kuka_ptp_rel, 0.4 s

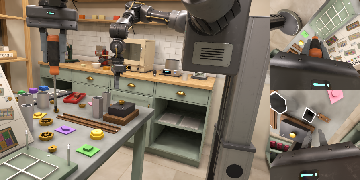R joints 103 18 -123 114 -58 0 -25, 458 -155 139, 0 0 -100, 46 -89 0, 24. L joints 134 51 -129 113 -78 22 77, 460 400 328, 0 0 -100, 93 37 0, 29. Torso joints 876. Base. Camera 149 869 388, 19 -95 -24, -97 -21 7

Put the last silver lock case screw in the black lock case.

R: PTP_REL {A1 -0.12, A2 4.84, A3 -3.10, A4 -4.16, A5 1.76, A6 1.32, A7 -46.98}
L: PTP_REL {A1 0.03, A2 -0.03, A3 0.01, A4 -0.04, A5 -0.03, A6 0.05, A7 -0.03}
L: GRIP(0.2)
